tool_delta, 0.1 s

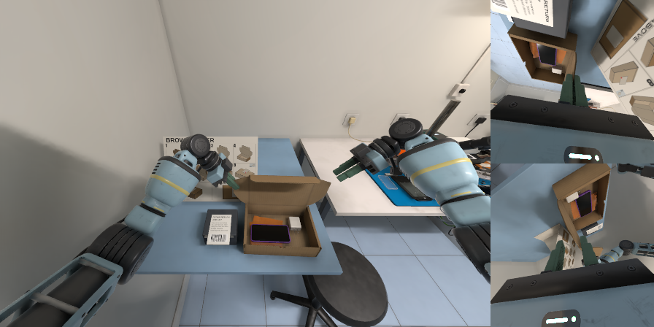R 322 385 417, -70 72 -5, -14 -21 -97, 30. L -36 450 428, 57 82 0, 1 -1 100, 2. Base. Camera 1381, 0 63 78, 100 0 0

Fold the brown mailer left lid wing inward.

R515492511506515475500 L500500500500500500499
